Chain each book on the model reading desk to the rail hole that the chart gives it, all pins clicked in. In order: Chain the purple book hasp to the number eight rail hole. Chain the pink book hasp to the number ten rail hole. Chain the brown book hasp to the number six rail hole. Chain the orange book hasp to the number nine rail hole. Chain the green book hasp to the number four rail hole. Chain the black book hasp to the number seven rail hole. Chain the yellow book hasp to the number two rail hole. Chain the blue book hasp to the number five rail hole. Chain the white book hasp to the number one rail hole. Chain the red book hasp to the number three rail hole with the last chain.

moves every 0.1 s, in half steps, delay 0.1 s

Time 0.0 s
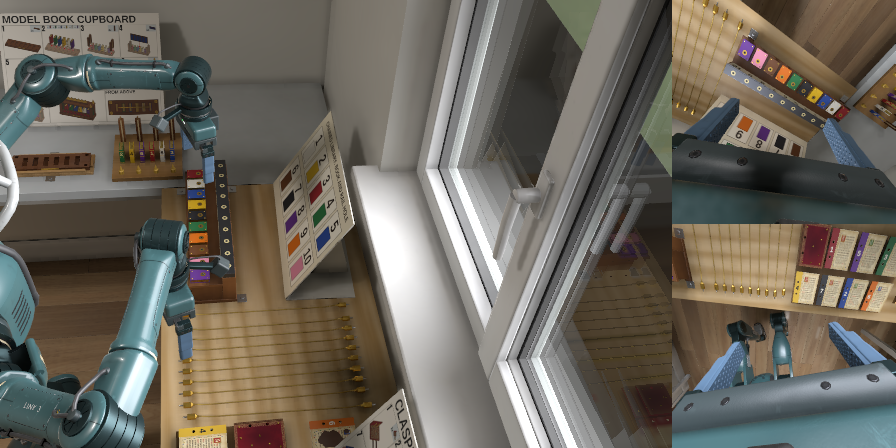C544 R454769453500600500549500413110e444726380 L449769565500600499452500588110e376725569

hold
R500494500 L500494500
R500480500e500482500 L500480500e500482500
R500466500e500464500 L500466500e500464500
R500462500e501458499 L500462500e499456501
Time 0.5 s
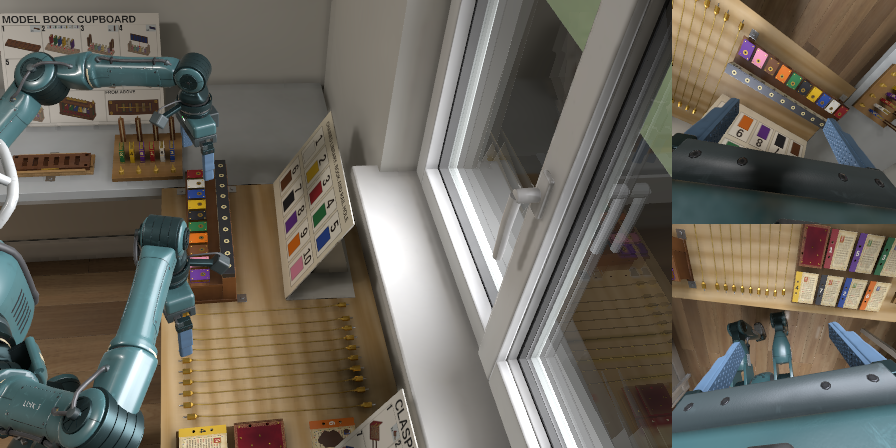C544 R454766453500600500549500413110e444725380 L450766565500600499452501588110e376724569

R500472500e501468499 L500472500e499468501
R500486500 L500486500
hold
hold
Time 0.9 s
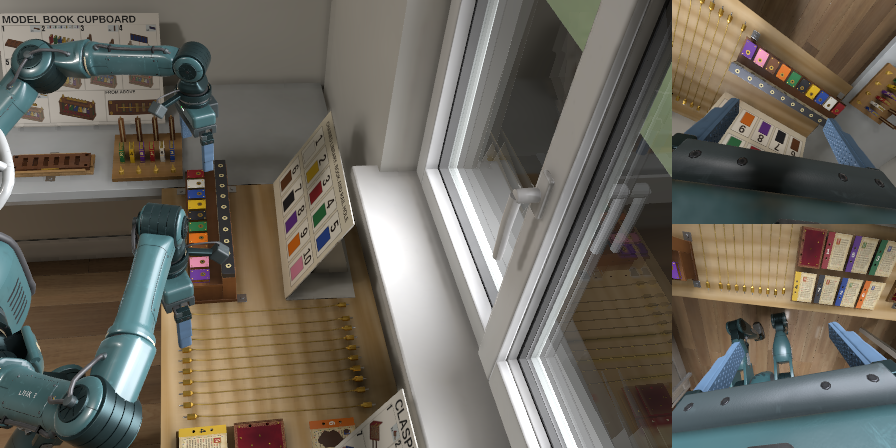C544 R454761453500600500549500413110e444718380 L449761565499600499452500588110e376717569

B501501497
B503504486
B506509471
B510514456
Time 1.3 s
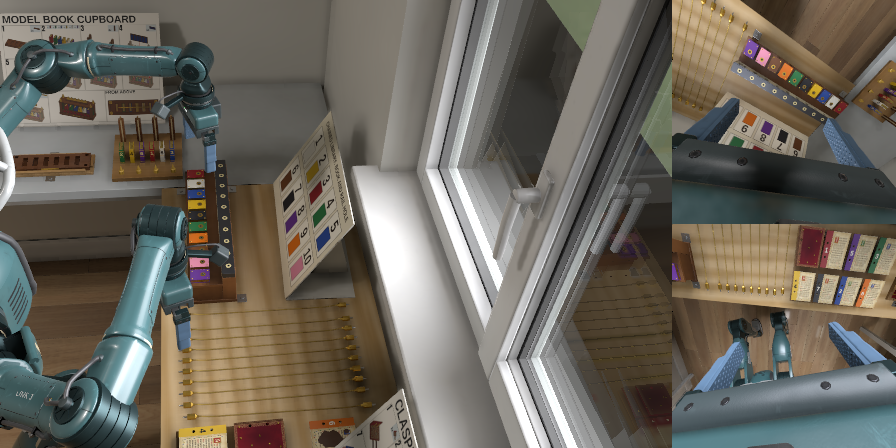C544 R454761452500600500546500411110e443718380 L452761563500600499454500589110e377717569

B513518445
B515520435
B517522429
B518522425
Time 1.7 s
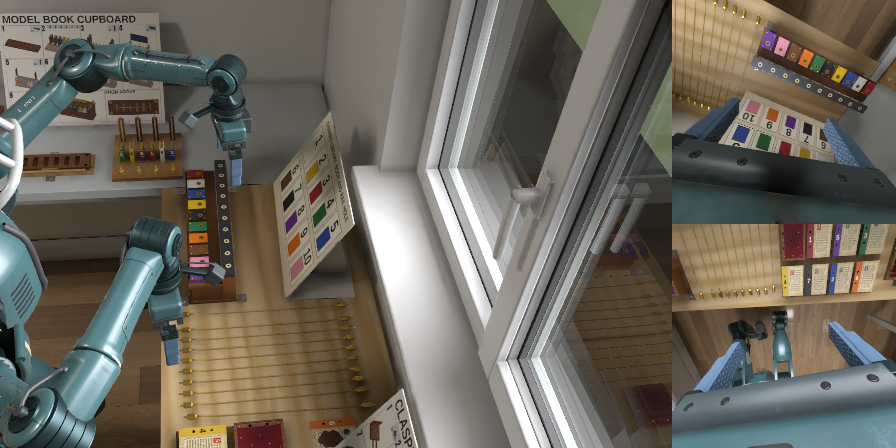C544 R452761444500600500531500405110e431718375 L470761554499600499470500595110e395717572

B517522426
B516521430
B514519438
L500500500 B512516449
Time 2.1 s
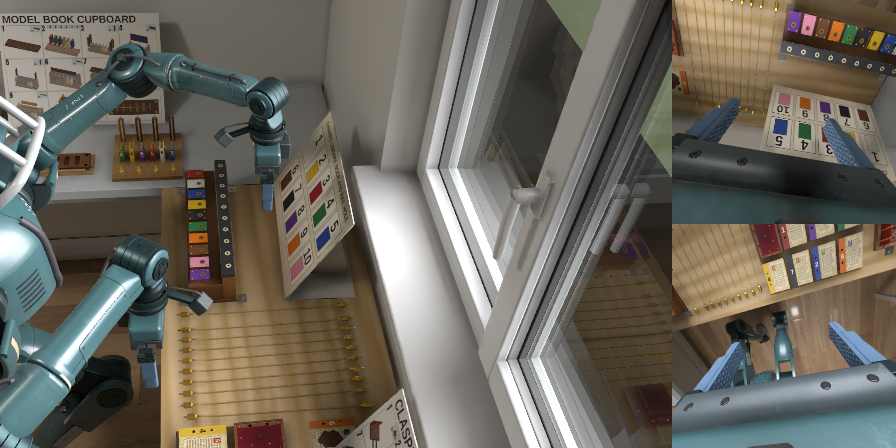C544 R449761434500600500510500400110e413718371 L489761538499600500491500600110e420717571

B509512461
B505507476
B502503490
hold
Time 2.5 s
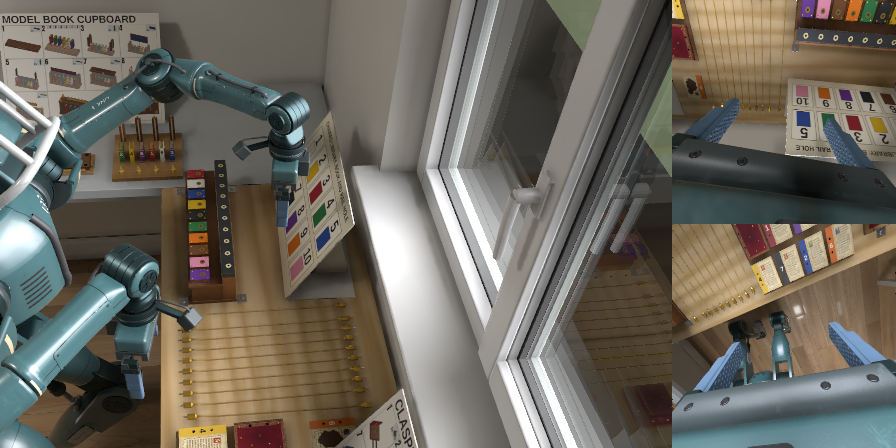C544 R446761429500600500500500400110e402718370 L497761529499600500501500600110e434717568

hold
hold
hold
R504512504500500503486 L501504499503510500492
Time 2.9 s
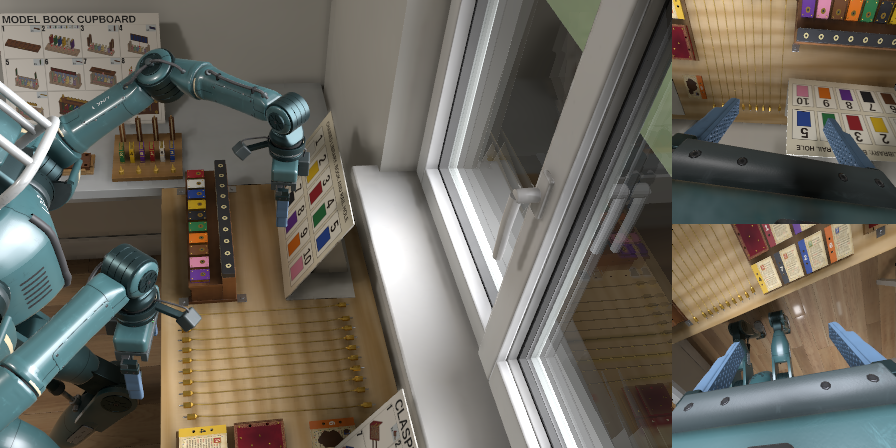C544 R446761430500600500500500400110e402718370 L497761529499600500501500600110e434717569

R507528510500498508473 L502508496508522500484
R513550518499498517500 L506516492514538501500
R519566524497496521473 L508520488520552501491
R521578529497496524500e558510534 L509524489523560501500
